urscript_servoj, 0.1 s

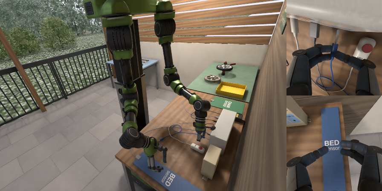R joints 49 -12 106 52 -102 36, 413 -379 926, 59 -1 -81, -2 -100 0, 26, tips 0 -22 129, 12 21 131, -12 21 131. L joints -29 8 79 22 -66 116, 489 -15 844, 11 21 -97, 9 -98 -20, 4, tips 0 9 125, 12 -12 131, -12 -12 130. Torso joints 754. Base. Camera 634 -726 1574, -57 65 -50, 78 61 -9
servoj([0.8513, -0.2174, 1.8538, 0.9040, -1.7806, 0.6357]) # right
rq_move(203) # right
set_thumb([0.000, -0.022, 0.129]) # right
set_index([0.012, 0.021, 0.131]) # right
set_middle([-0.012, 0.021, 0.131]) # right
servoj([-0.5130, 0.1479, 1.3711, 0.3794, -1.1603, 2.0283]) # left
rq_move(247) # left
set_thumb([0.000, 0.009, 0.125]) # left
set_index([0.012, -0.012, 0.131]) # left
set_middle([-0.012, -0.012, 0.130]) # left
set_torso([0.754])
set_base([0.000, 0.000, 0.0000])

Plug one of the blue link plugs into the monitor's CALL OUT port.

servoj([0.8497, -0.2163, 1.8523, 0.9037, -1.7794, 0.6366]) # right
rq_move(202) # right
set_index([0.012, 0.022, 0.130]) # right
set_middle([-0.012, 0.022, 0.131]) # right
servoj([-0.5067, 0.1592, 1.3564, 0.3793, -1.1510, 2.0172]) # left
rq_move(255) # left
set_thumb([0.000, -0.004, 0.116]) # left
set_index([0.012, 0.003, 0.122]) # left
set_middle([-0.012, 0.002, 0.122]) # left
